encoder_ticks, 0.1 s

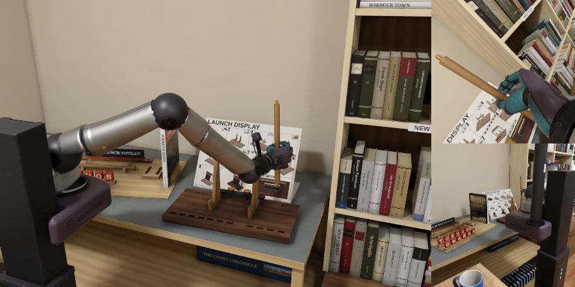R joints 76 67 29 74 111 45 -72, 575 -508 265, 93 36 -7, 36 -93 5, 14, tips 15 31 124, 23 60 125, 7 60 125, -10 43 56, -22 42 51. Torso joints 795. Base. Camera -788 -826 802, 86 35 -36, 38 -93 -1
2917,2815,2373,2886,3316,2563,1231,14,15,31,124,23,60,125,7,60,125,-10,43,56,-22,42,51,795,0,0,2048

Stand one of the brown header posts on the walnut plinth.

2919,2903,2370,2811,3333,2577,1252,1,17,52,116,22,52,122,6,47,119,-10,43,56,-22,42,51,795,0,0,2048
